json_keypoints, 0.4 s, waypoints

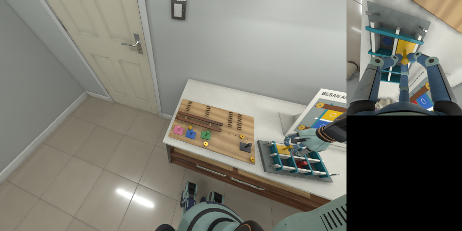R 397 -259 910, 2 -2 -100, 100 -9 2, 11, tips 0 -13 146, 14 8 145, -11 6 146. Base. Head 19 58. Camera 40 233 1473, 51 18 -84, 33 -94 0
{"arm": {"points": [394.6, -255.9, 1029.8, 381.3, -257.5, 909.5, 412.7, -260.2, 910.2], "thumb": [0.0, -13.1, 145.8], "index": [13.8, 7.6, 145.4], "middle": [-10.5, 6.3, 146.2]}, "base": [0.0, 0.0, 0.000], "head": [0.337, 1.004]}

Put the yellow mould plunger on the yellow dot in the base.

{"arm": {"points": [394.3, -255.9, 1012.1, 386.8, -258.0, 892.0, 406.8, -259.7, 892.4], "thumb": [0.0, 1.4, 138.4], "index": [-5.4, -2.4, 134.2], "middle": [8.7, -4.8, 133.9]}, "base": [-0.1, -0.1, 0.000]}
